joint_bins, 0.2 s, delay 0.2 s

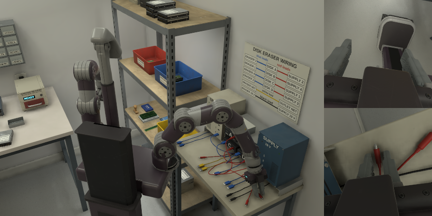R joints 72 34 28 90 -50 22 117, 135 -638 18, -21 -29 -93, -61 79 -11, 22. L joints 15 2 -5 129 0 54 -15, 322 258 241, 0 0 -100, 0 -100 0, 94. Torso joints 653. Base. Camera -995 -553 1138, 81 29 -51, 31 -95 -4

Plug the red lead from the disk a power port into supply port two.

128 128 128 128 129 128 127 59 128 128 128 128 128 128 128 255 128 128 128 128
